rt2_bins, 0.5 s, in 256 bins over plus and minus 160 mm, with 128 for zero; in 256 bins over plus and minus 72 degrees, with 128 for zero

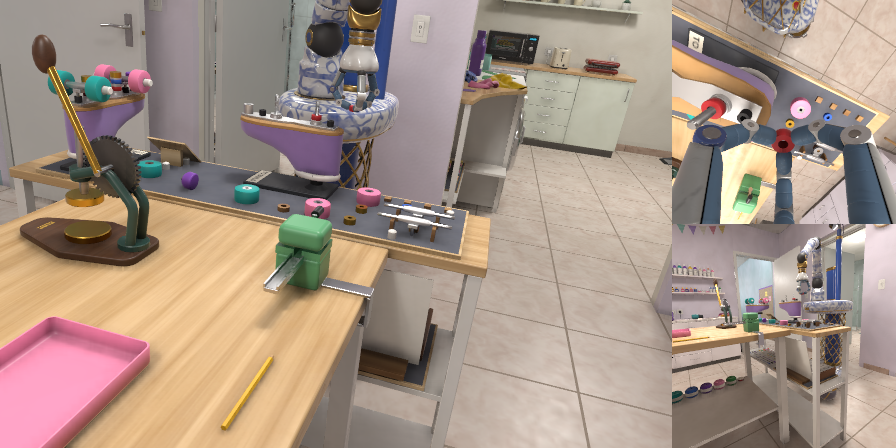R 418 218 1004, 3 2 -100, 5 100 2, 19, tips 0 -18 132, 15 9 132, -15 9 132. Base. Camera 1644 563 1246, -88 -26 -39, -32 94 10

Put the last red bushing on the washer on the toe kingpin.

0 139 32 160 128 129 109 248 128 128 128 129 127 129 128 128 128 128 128 128
